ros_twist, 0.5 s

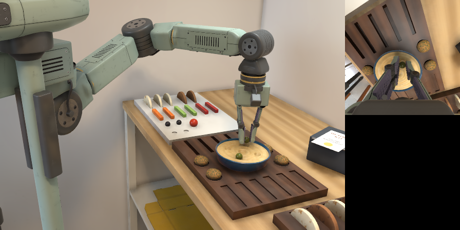R 589 -345 87, 0 0 -100, 55 -83 0, 16. Base. Camera -270 -729 517, 74 55 -38, 60 -80 2

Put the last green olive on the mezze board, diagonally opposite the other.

twist: {linear: {x: 0.000, y: 0.000, z: -0.020}, angular: {x: 0.00, y: 0.00, z: 0.00}}
gripper: {position: 0.022}
cmd_vel: {linear: {x: 0.000, y: 0.000}, angular: {z: 0.000}}
